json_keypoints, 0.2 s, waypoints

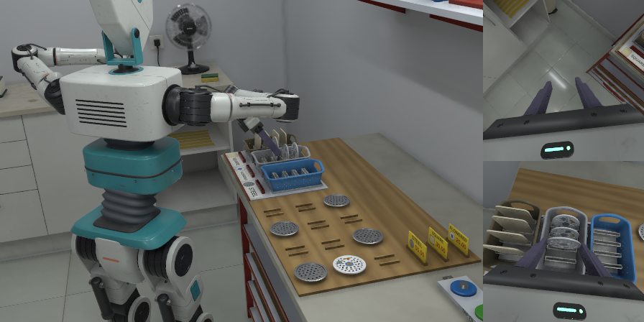R 545 -247 918, 35 -44 -83, -79 -62 0, 84. L 489 290 1040, 42 0 -91, 0 -100 0, 60. Base. Camera -1221 -1027 1665, 82 43 -38, 44 -90 -7
{"right": {"points": [503.9, -194.6, 1017.6, 586.1, -215.4, 918.1, 504.6, -279.6, 918.2]}, "left": {"points": [438.6, 290.5, 1149.0, 489.0, 250.1, 1040.2, 489.0, 330.5, 1040.0]}, "base": [0.0, 0.0, 0.000]}

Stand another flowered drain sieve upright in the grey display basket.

{"right": {"points": [504.7, -195.2, 1004.6, 582.2, -219.8, 905.1, 510.1, -276.5, 905.3]}}
